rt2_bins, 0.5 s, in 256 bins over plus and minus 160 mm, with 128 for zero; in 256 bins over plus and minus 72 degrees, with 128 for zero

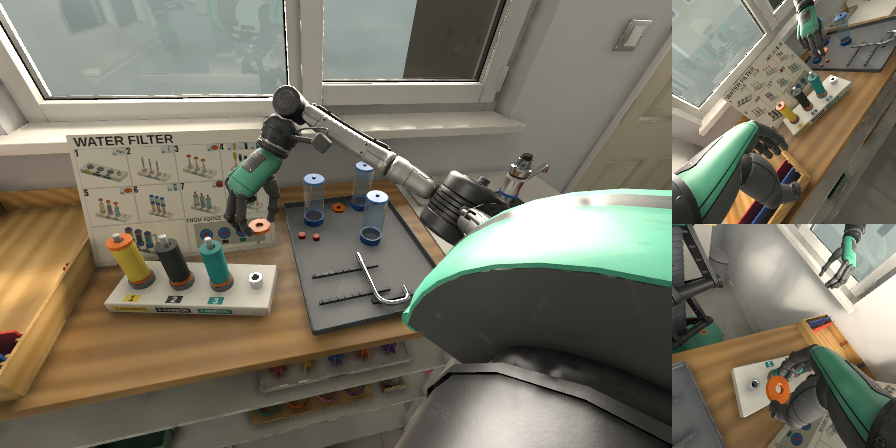R 487 -273 184, -1 0 -100, 4 100 0, 36, tips 15 22 124, 24 73 126, 6 73 125, -10 42 60, -22 40 55. L 496 154 262, -1 0 -100, -58 81 0, 50, tips 15 -14 124, 21 -79 125, 4 -79 125, -12 -80 122, -27 -82 109. Base. Head -45 37. Camera 93 -62 541, 52 -57 -64, -71 -70 5

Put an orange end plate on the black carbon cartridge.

0 185 197 147 129 127 90 197 128 128 128 128 128 128 128 128 128 128 128 128 128 128 128 128 128 128 128 128 128 122 128 128 128 128 128 128 128 128 128 128 128 128 128 128 128 128 128 128 128 128
